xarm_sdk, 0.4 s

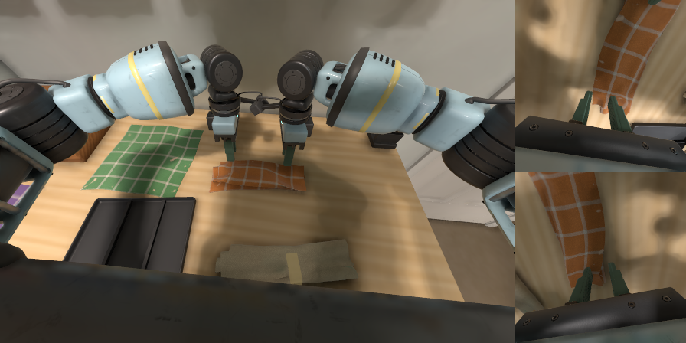R 531 -46 48, -10 -1 -99, 99 7 -10, 30. L 532 106 49, -17 -1 -99, -98 -7 17, 30. Base. Head 5 55. Camera 208 6 430, 57 5 -82, 9 -100 0
right.set_servo_cartesian([531.2, -46.2, 48.1, -174.1, 0.1, 94.1])
right.set_gripper_position(234)
left.set_servo_cartesian([532.3, 106.4, 48.7, 170.2, 0.0, -85.8])
left.set_gripper_position(232)
base.move(0.0, 0.0, 0.0)
head.move(5.0, 55.0)

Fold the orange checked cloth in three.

right.set_servo_cartesian([533.9, -47.0, 31.8, -171.4, 0.1, 94.2])
left.set_servo_cartesian([536.0, 107.7, 32.9, 167.0, -0.1, -85.6])
base.move(0.1, 0.1, 0.0)
